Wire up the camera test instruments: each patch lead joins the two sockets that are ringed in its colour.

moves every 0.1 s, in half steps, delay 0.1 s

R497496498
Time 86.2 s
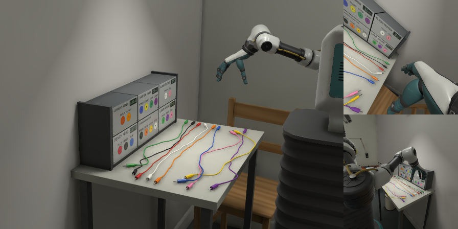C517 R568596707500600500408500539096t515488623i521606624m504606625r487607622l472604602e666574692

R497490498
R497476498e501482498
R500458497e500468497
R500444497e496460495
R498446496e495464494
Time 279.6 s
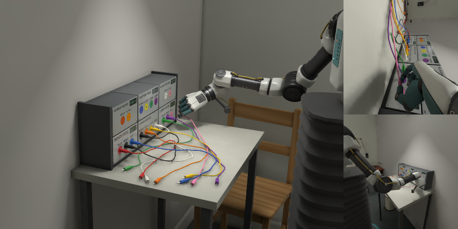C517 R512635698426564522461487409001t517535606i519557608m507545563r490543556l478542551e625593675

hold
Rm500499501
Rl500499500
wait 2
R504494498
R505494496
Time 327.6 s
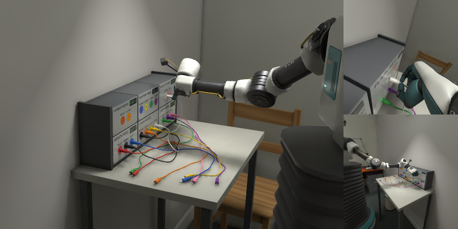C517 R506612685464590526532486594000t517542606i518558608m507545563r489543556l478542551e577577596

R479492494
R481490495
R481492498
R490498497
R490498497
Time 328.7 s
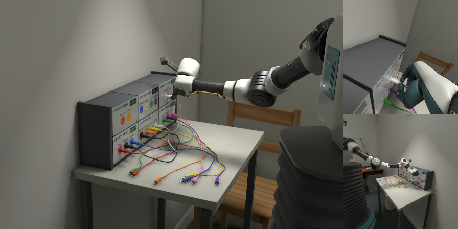C517 R505612685463589526531486594000t518540605i519557607m507544567r490542559l478541553e578577597

R508494499t500491502i499505501m499500506
R506484495t500495500m499500505r500500502
R507470488500494500500t500499499l500500502
R506462479500488500500r500500502
R503464460500478500500r500500502l500500502
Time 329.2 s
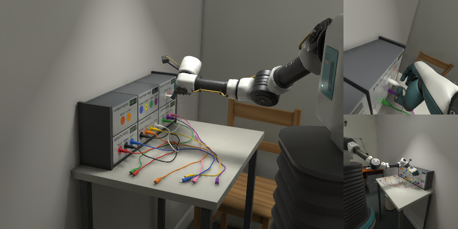C517 R507608684463590524527486595006t517532606i518562608m506543574r490540563l478540557e584576600

R495472441499472502500i500499500r500500502
R487492416500466500500r500500502l500500501
R476508400499462502500
R471520391499460502500l501500501
R468520391499460502500l501499501
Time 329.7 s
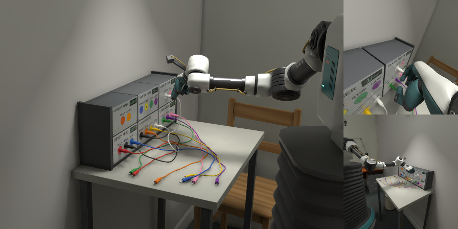C517 R503608664457589513500486599006t517532606i518562608m506543574r490540566l479540559e601574605

R466524390499460502500
R466526390499460502500
R468528391500462500500
R468526394500462500500
R467528393497460500500
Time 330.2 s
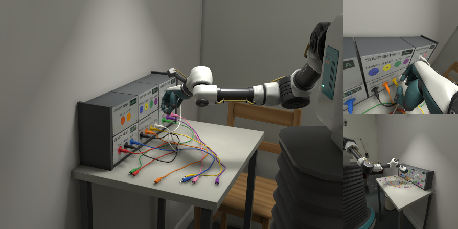C517 R495615636455589498467486593005t517532606i518562608m506543574r490540566l479539560e605583599

R468528394499460502500
R469530393499462502500
R468530391499462502500
R467532393499462502500
R467534393500462500500
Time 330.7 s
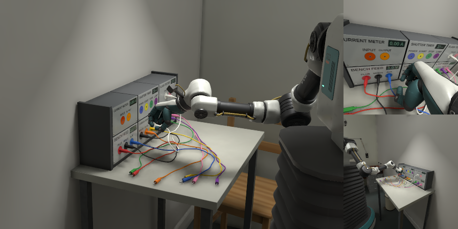C517 R487623610457589482439486578005t517532606i518562608m506543574r490540566l479539560e602595586

R468534394500462500500
R468536394499462502500
R470538398499462502500
R472540402500462500500
R475540418500466500500
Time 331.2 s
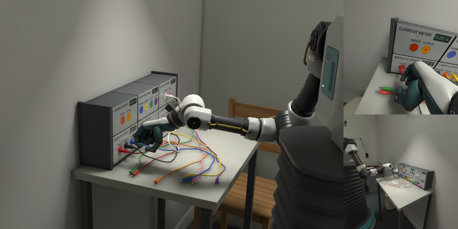C517 R479633584465588469417486554005t517532606i518562608m506543574r490540566l479539560e595604570

R482538438500470500500
R490532464500478500500
R496522482499486502500
R499510494499494502500
hold
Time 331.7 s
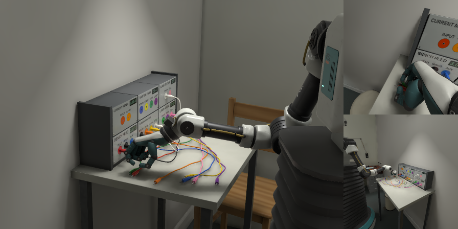C517 R477640575470588463409486539005t517532606i518562608m506543574r490540566l479539560e592606565

hold
hold
R497504500
R490514503
R488526503
R488530503
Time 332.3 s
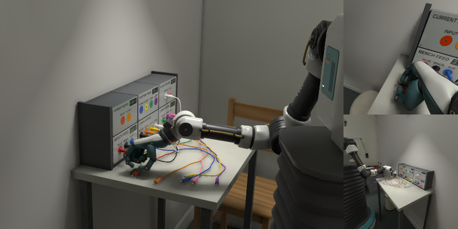C517 R475643575470588463409486539005t517532606i518562608m506543574r490540566l479539560e590605564

R492524501
R497514500
R501506498
hold
R501500498501498498500
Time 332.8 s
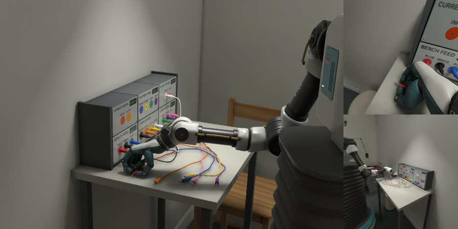C517 R474647576470588463409486539005t517532606i518562608m506543574r490540566l479539560e588605563

Rt500505500i500495500
hold
Ri500495500
Rt500497500i500500501
Rt500500498i500498499r500500499l500500499
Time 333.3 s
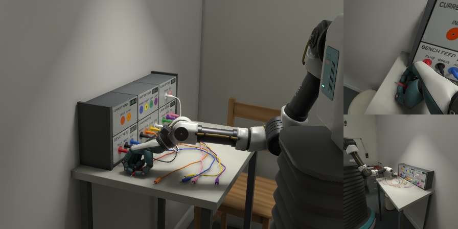C517 R474647576471588463409486538001t517535607i518558608m506543574r490540566l479539560e588605564

Rt501504497i501496498m500500497r500500497l500500498
Rt501506497i501494497l501500497
Ri501495498m500500497r500500497
R504498498i501494498m500500497r500500497l501500497
R508498499m500500497
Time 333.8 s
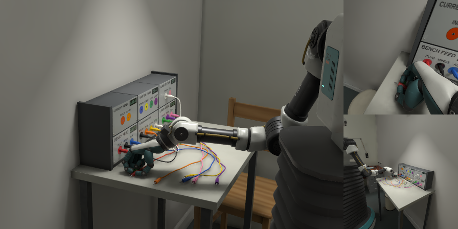C517 R474647576471588463409486538001t518534606i519557607m506543570r491540562l480539556e588605564

R512498501m500500497r500500497l500500498
R520498503m500500497l500500498
R529498505m500500497r499500497l500500498
R535498507
R534498509m500501497r500501498l500501499
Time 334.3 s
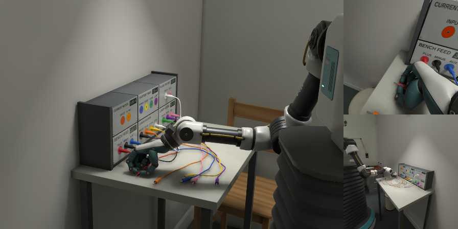C517 R479647577471588463409486539001t518534606i519557608m506543565r490540558l479539553e594606566

R528498506
R520500503t500504498i500496498l500501499
Rt500503498i500497498r499501499l500501499
Rt500502499i500498499l500501500
Rt500501500i500499500r500500501l500500501
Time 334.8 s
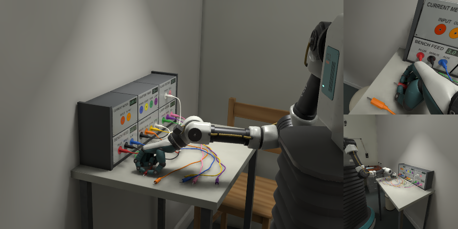C517 R483648578471588463409486539001t518534606i518557608m506544563r490541557l478541552e598605569

Rt500499500i500501500r501499501
Rt500496500i500503500
Rt500495500i500505500
Rt500498500
hold
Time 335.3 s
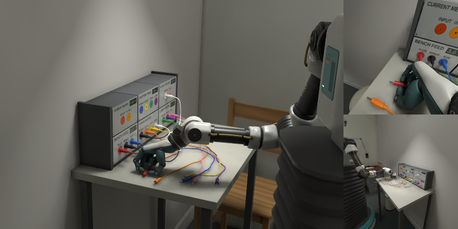C517 R483648578471588463409486539007t518530606i519561608m506544563r491540558l478540553e598605569

hold
Ri500501500
hold
hold
Ri500501500m500499502r500500501l500499501
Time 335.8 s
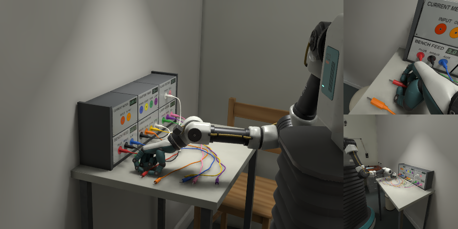C517 R483648578471588463409486539007t518531606i519562608m506544563r491540558l478540553e598605568

Ri499501500m500500506r499500503l501499504
R500498500m500500506r499499504
Rm500500506r500499503l500500503
Rr500500502l500500502
hold
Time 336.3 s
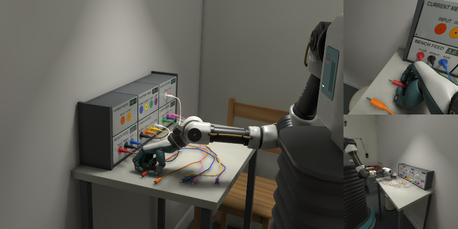C517 R483648579471588463409486539007t518531606i518563608m506544571r490540562l478539557e598605569

Rr500501501
Rr500500501
hold
hold
Ri500499500
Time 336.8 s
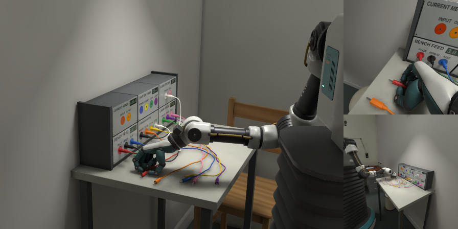C517 R483648579471588463409486539007t518531606i518563608m506544571r490540564l479539558e598605569

hold
R500494497
R500486497
R502474497498502499500
R506462492496502495500m500500501r500500501l500500501
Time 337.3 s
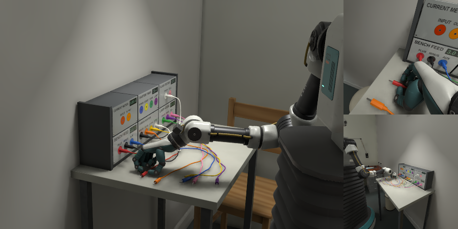C517 R483645578471588463409487539007t518531606i518563608m506544571r490540564l479539558e598605569

R509458489492502491500m500500502r500500502
R510468487491504488500m500500502l500500501
R510482487491504488500m500500502
R506500489492502491500l501500501
R502506494
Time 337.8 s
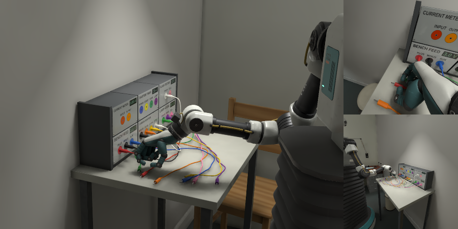C517 R485640576477588458409497542007t518531606i518563608m506543574r490540565l479539559e598604571

hold
R500498497500500500500
hold
hold
R497504500
R493510502
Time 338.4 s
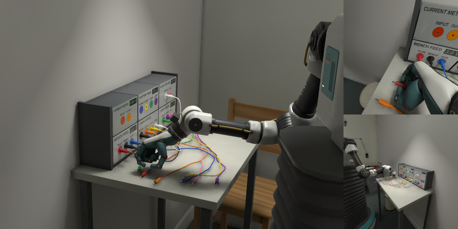C517 R485642576478588457409498542007t518531606i518563608m506543574r490540566l479539559e598604571

R488518503
R486522502
R492526501
R496522502500500500500
R500514500
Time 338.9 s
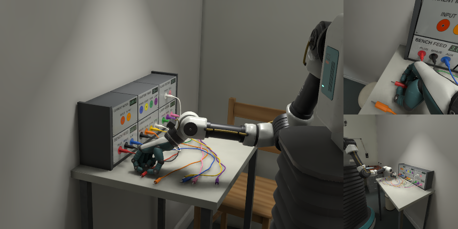C517 R483647577478587457409498542007t518531606i518563608m506543574r490540566l479539559e594605569

R501510498
Ri500501501
hold
Rt500505501i500496501
hold
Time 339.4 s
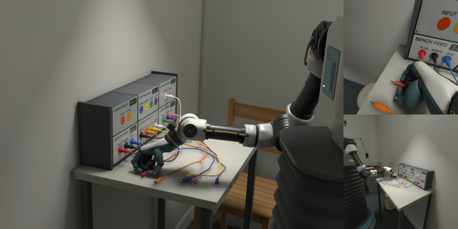C517 R482648577477587457409496542005t518532606i518561607m506543574r490540566l479539559e594605568

Rt500504500i500496500
Ri501495500
Rt500497499i500498500
Rt500499498i500499499
Rt500503497i500498498m500500498r500501498l500500498
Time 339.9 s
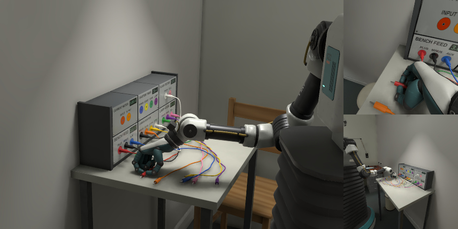C517 R482648577477587457409496542001t518533606i519556607m506543574r490540566l479539559e594605568

Rt501505498i501496498m500500497r500500497
Rm500500497l501500497
Rt500506498i501494498m500500497r500500497
Rm500500497r500500497l501500498
Rm500500497r500500497l500500498
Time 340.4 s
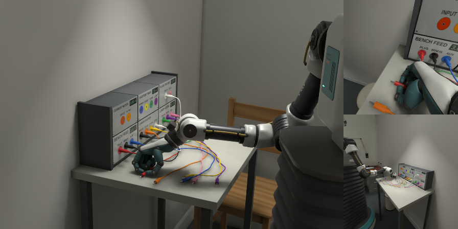C517 R482648577477587457409497542001t518534606i519556607m506543570r491540561l480539556e594605568

Rm500500497r500500497l500500498
hold
Rm500500497r499501498l500501498
Ri500496498m501500497r499501498
R502506497t500505498m501500497l500501498
